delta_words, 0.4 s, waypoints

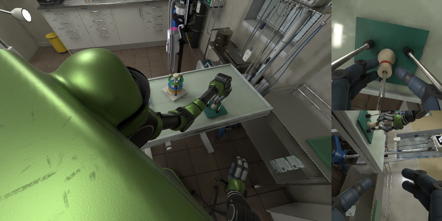R 340 615 104, 46 17 87, 8 -99 15, 49, tips 0 -34 145, 12 33 146, -12 33 146. L 388 715 555, -4 100 0, 94 4 35, 26, tips 0 22 146, 12 -22 146, -12 -21 147. Base. Head 52 57. Camera 812, 0 84 55, 100 0 0

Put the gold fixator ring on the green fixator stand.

R right 0t500500500i500500500m500500500 L up 16 near 1 open 1t500501500i500500500m500499500 B500500500
